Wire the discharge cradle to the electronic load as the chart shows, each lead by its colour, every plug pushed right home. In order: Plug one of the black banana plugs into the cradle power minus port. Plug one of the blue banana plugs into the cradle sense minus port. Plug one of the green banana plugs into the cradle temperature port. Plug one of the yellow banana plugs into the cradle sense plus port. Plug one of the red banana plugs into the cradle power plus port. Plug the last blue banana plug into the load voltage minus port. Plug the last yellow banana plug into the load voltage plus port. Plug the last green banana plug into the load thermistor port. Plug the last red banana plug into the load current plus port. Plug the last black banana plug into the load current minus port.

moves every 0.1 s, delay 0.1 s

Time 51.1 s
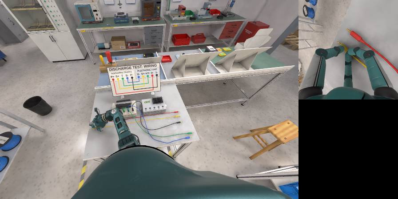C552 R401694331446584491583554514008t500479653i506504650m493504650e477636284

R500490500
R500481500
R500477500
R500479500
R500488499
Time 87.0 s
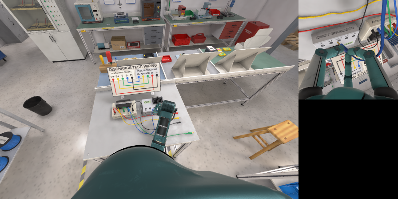C552 R512664354455568558427435520007t500479653i506504649m494503649e507645270

R478498516501505518500i491495495
R478501518499504517500
R479507517494502514500
R482512515490500510500
R486514512490499506500
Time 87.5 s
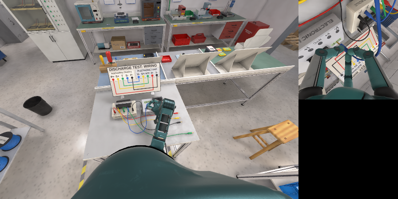C552 R500664363441553561453416527007t500479653i506503650m494503649e508643275

R490514509493499503500
R495508505
R499502501499500499500
hold
hold
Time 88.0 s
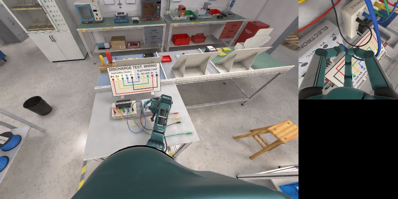C552 R495669367437556554457417536007t500479653i506503650m494503649e508640281

hold
R500503499500500502500
R500505498501500503500
R500506498501500503500
R500506498501500502500
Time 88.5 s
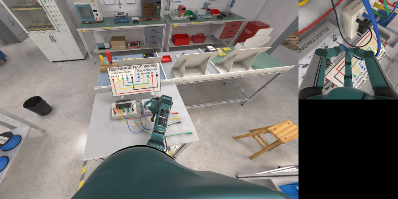C552 R495670367436554554459416535007t500479653i506504650m494503649e508641280

R500506501
R499506503
R499505503
R500503500
hold
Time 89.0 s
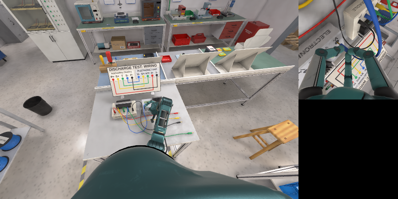C552 R495673367435553555460415535007t500479653i506504650m494503649e508641279

R500501499
hold
Ri491495495
R500501500
R500503500i490494495
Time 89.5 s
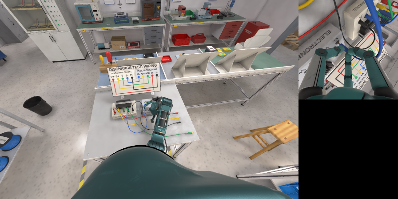C552 R495673367435553555460415534007t500479652i506504650m494503649e508641279

R500506500
R500509499
R500511499
R500510500
R500513499499500500500
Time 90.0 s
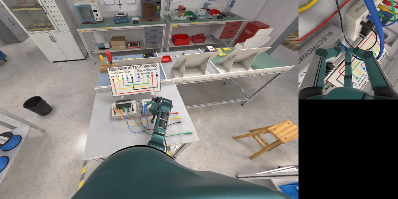C552 R495675368435552555461414534007t500479652i506504651m494504649e508641279

R500514499
R499514500
Ri492495496
hold
R499512500
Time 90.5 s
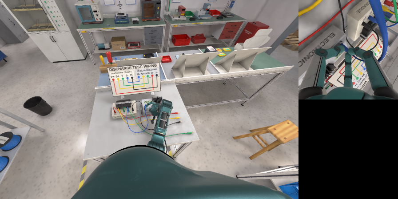C552 R495677368434551556461414532007t500479652i507504651m494504649e508641279

hold
R499511500t500502500i508504501m489507504
R499506500499500500500t500501500i514508501m485509505
R499500500500500500500t500499500i515509501m483510505
R498496501t500499500i512507501m493504502
R499496500i502501500m500500499
Ri497498500m503498499
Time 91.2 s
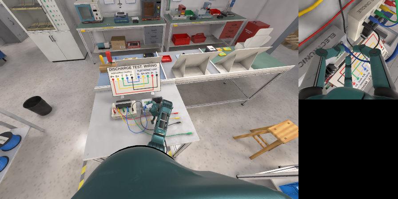C552 R495677367434551556461414533030t500479653i521512652m479512653e508641277

hold
hold
hold
hold
R501499499
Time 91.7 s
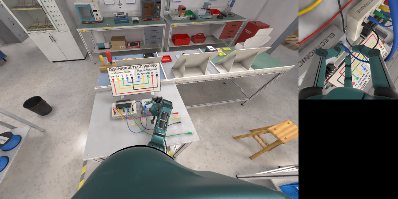C552 R495677367434551556461414533025t500479652i518510652m482510652e508641277

R508497493
R516493486501500500500
R523485479503501500500
R527478476505501498500
R526479480504500493500
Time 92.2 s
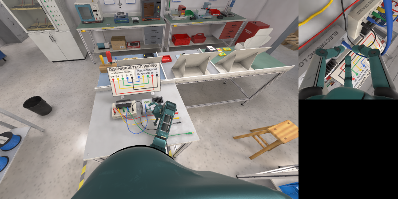C552 R501673361435550557461413531025t500479652i518510652m482510652e510643273

R522485486503498487500
R517495493500495484500
R513502498498494484500
R512504500497494483500
R511505499496494483500
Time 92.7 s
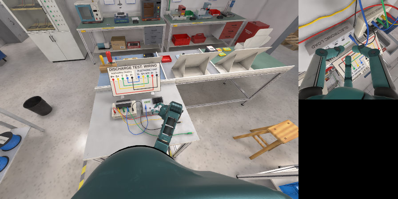C552 R514668355446564555438425525025t500479652i518510652m482510652e510643272

R511504499495494483500
R511504498495494483500
R511505498495494484500
R511505499494494484500
R511505500493494484500
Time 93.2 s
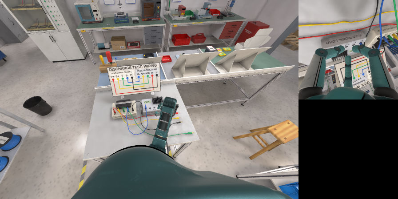C552 R520671354461581544418448523025t500479652i518510652m482510652e509642275

R511505499492495484500
R512506499491495485500
R512505499491495485500
R512506499491495485500
R512506498492495484500
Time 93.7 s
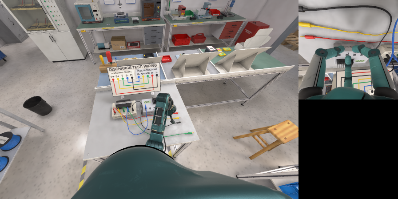C552 R527674353483595528404478519025t500479652i518510652m482510652e507640281

R512505499493495484500
R511506499494495484500
R511506498495494483500
R511506498495493483500
R511506498495493484500
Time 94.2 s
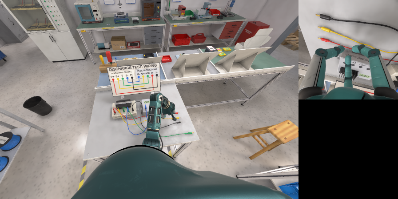C552 R534677352511598515401509510025t500480652i518510652m482510652e503640282

R511507498495494484500
R512507498496494484500
R512507498496493484500
R510506498496493485500
R509505498496494486500
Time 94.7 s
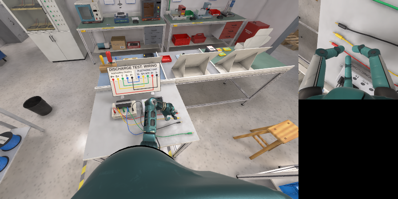C552 R542680350538592509408539495025t500480652i518510652m482510652e500642279

R507505498497496489500
R505503499498497492500
R503501500
hold
hold
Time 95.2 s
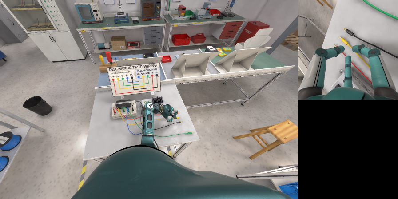C552 R545682350554584508417554486025t500480652i518510652m482510652e499642277

hold
hold
R508506502501501500500
R516512504501502500500
R519518506500503500500
R518523506500503500500
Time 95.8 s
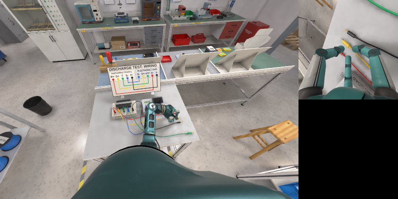C552 R550686351554584508417554488025t500479652i518510652m482510652e500642278

R512522504
R505516501
R500508500
R499505499500501500500
hold
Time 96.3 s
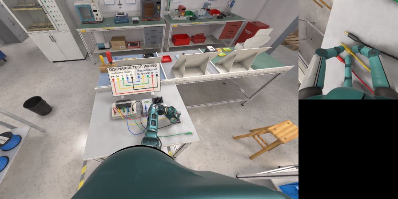C552 R554693353554584507417555491024t500480652i517510652m483510652e502639284

Ri501501501
Ri493496501m507496501
Ri488493495m512493495
Ri490494495m510494495
Ri497497497m504497497
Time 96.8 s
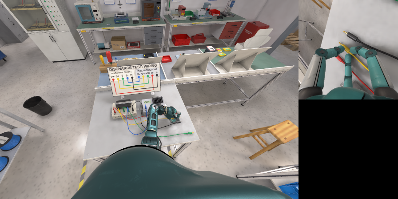C552 R554694353554584506417555491010t500480652i508505649m492505649e502639284

Ri495497498m505497498
Ri494497498m506497498
Ri493496497m507496497
Ri493496496m507496496
Ri493495496m507495496
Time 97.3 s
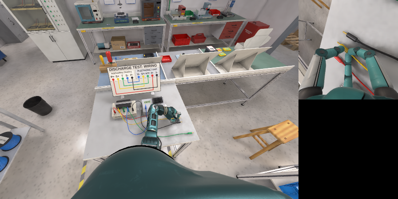C552 R554694353554584506417555491008t500480652i507504649m493504649e502639284

Ri492495496m508495496
hold
hold
hold
R500488500
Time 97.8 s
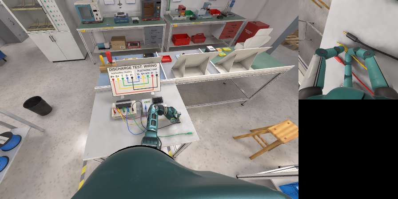C552 R554694352554584506417555491007t500479652i506504649m494504650e502639284

R499475500501500501500
R496463500502501504500
R493458501502503508500
R489466503503505512500
R486479505504507515500
